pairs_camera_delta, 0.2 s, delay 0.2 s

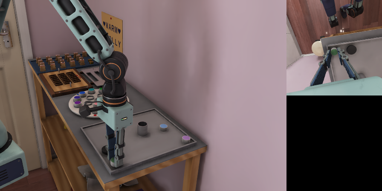R -83 179 829, -3 90 44, -59 -37 72, 26. Camera 568, 3 -90 -44

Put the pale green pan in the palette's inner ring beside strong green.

position x=-9 y=-50 z=+28 rotation rx=+0.1 ry=-1.4 rz=-0.9 grip=-10
